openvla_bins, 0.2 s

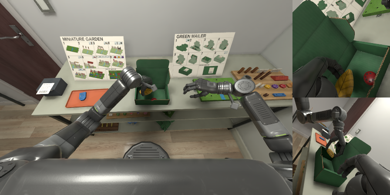R 245 -20 561, -47 33 82, -81 -52 -26, 36, tips 14 21 124, 24 73 126, 6 72 125, -10 40 66, -22 39 60. L -1 -44 615, 0 55 83, -49 72 -48, 51, tips 14 -12 124, 24 -80 125, 6 -77 125, -10 -42 58, -22 -42 52. Base. Head 0 55. Camera 1382, 0 -55 -84

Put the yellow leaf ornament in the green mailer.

128 128 128 128 128 128 97 128 128 128 128 128 128 128 128 128 128 128 128 128 128 128 130 138 153 127 130 130 97 128 128 128 128 128 128 128 128 128 128 128 128 128 128 128 128 128 128 128 128
